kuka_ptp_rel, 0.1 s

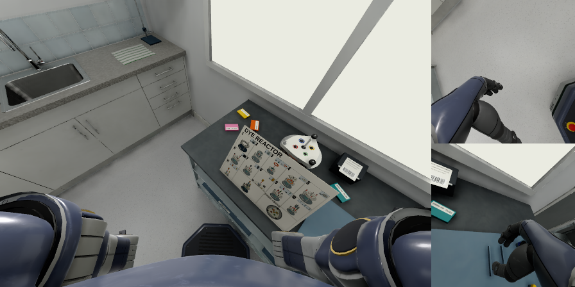R joints 49 6 43 109 6 -78 -15, 129 -586 973, 1 0 -100, 23 -97 0, 37, tips 15 21 124, 24 72 125, 7 74 125, -10 40 66, -21 39 59. L joints 96 17 0 23 -7 -35 -33, 29 467 594, -38 -44 -81, -38 -72 57, 96, tips 15 12 123, 21 -106 124, 4 -106 125, -13 -107 122, -28 -104 102. Torso joints 720. Base. Camera 103 3 1570, 57 2 -82, 4 -100 0

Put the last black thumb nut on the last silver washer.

R: PTP_REL {A1 2.81, A2 1.47, A3 1.83, A4 -1.32, A5 0.45, A6 -0.19, A7 -2.93}
R: GRIP(37.4)
